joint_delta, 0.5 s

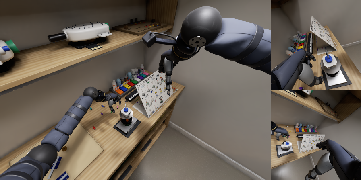R joints 106 42 -76 117 -104 97 -108, 493 -130 527, 0 0 -100, 100 0 0, 96, tips 15 -12 123, 21 106 124, 4 106 125, -13 107 122, -28 104 102. L joints 41 20 -32 75 52 -66 -1, 635 104 198, -12 -24 -96, -88 48 -1, 39, tips 15 -10 124, 14 -84 125, 6 -43 74, -10 -40 66, -21 -39 59. Torso joints 876. Base. Head -2 41. Camera 135 -4 776, 76 -3 -65, -3 -100 0

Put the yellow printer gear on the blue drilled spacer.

L377620569589533539500502t500501500i500499500m500500500r500500500l500500500 B500500500
